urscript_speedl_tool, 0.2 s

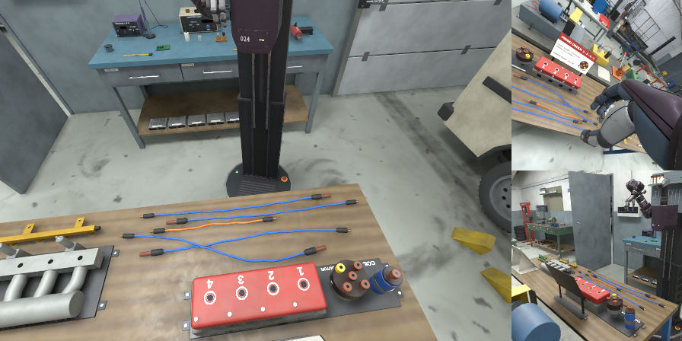R -78 198 645, 0 100 0, -20 0 -98, 33, tips 13 16 104, 20 62 105, 5 62 105, -9 34 56, -18 33 50. Base. Camera 803, 0 77 64, 100 1 0

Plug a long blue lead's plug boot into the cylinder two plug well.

speedl(in_tool([0.002, -0.014, -0.004, 0.00, 0.00, 0.00]), a=5)
rq_move(151)
set_thumb([0.000, 0.000, 0.000])
set_index([0.000, 0.000, 0.000])
set_middle([0.000, 0.000, 0.000])
set_ring([0.000, 0.000, 0.000])
set_little([0.000, 0.000, 0.000])
set_base([0.032, -0.008, 0.05])
